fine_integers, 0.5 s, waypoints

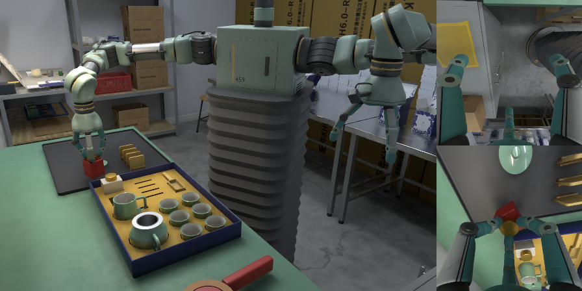R 442 -422 1001, 0 0 -100, -31 95 0, 28, tips 0 -21 147, 19 11 147, -20 11 146. L 376 403 1181, 0 0 -100, 0 -100 0, 142, tips 0 82 147, 71 -41 147, -71 -41 147. Base. Camera 1157 428 1456, -82 -43 -38, -47 88 0
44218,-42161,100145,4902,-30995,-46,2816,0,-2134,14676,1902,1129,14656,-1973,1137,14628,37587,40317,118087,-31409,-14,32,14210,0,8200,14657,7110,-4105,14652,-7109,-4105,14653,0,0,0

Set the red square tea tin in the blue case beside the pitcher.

46648,-36329,106336,3284,-31249,-44,1316,0,-1184,14297,806,442,14137,-948,497,14192,37538,40285,118112,-31406,-17,19,14210,0,8201,14656,7110,-4105,14652,-7109,-4104,14653,0,-2,1
